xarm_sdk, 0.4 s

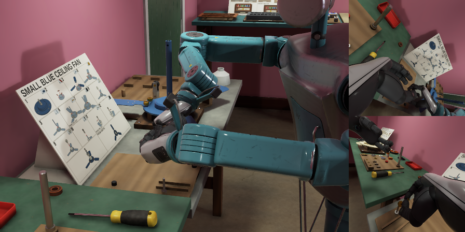R 586 82 110, 4 45 -89, 98 17 13, 0, tips 18 36 105, 19 53 108, 7 44 63. L 625 211 227, -26 -97 0, -73 19 65, 26, tips 15 -26 124, 24 -67 126, 6 -67 125. Base. Camera 753 1125 616, -16 -92 -36, -98 18 -2
right.set_servo_cartesian([586.4, 82.1, 110.2, 171.6, -25.9, 103.6])
right.set_gripper_position(0)
right.move_thumb(17.8, 36.3, 105.5)
right.move_index(19.3, 52.9, 107.6)
right.move_middle(6.8, 44.2, 63.1)
left.set_servo_cartesian([625.1, 210.7, 227.0, 90.2, -49.2, -15.1])
left.set_gripper_position(229)
left.move_thumb(14.6, -26.3, 124.1)
left.move_index(24.2, -67.2, 125.5)
left.move_middle(6.4, -67.2, 125.2)
base.move(0.0, 0.0, 0.0)

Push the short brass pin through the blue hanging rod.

right.set_servo_cartesian([602.7, 49.2, 152.5, 162.0, -54.9, 101.0])
right.set_gripper_position(3)
right.move_thumb(18.3, 38.9, 104.5)
right.move_index(19.9, 49.5, 105.7)
left.set_servo_cartesian([629.2, 150.3, 217.4, 89.7, -54.0, -14.9])
left.set_gripper_position(231)
left.move_thumb(14.7, -26.0, 124.1)
left.move_middle(6.3, -67.2, 125.2)
